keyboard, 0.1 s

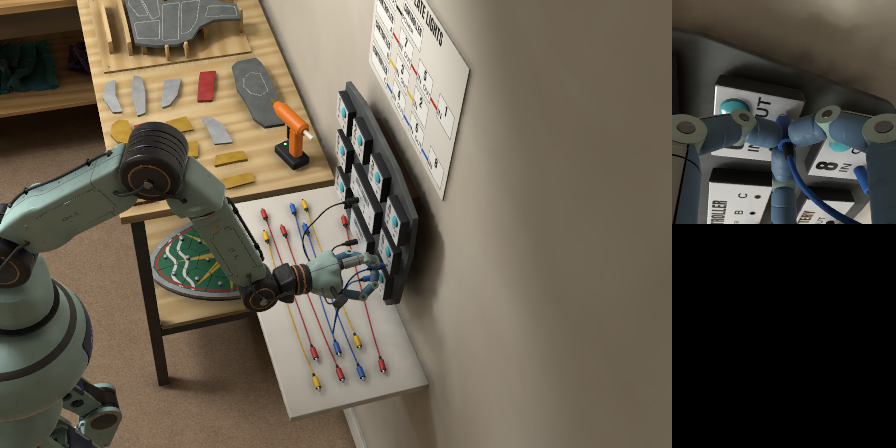R 158 1370 1133, 94 10 32, -18 96 22, 8, tips 0 -10 131, 11 6 132, -11 6 131. Base. Camera 2425, 4 74 67, 100 -5 0

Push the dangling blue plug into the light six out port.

> d3 w1 x8
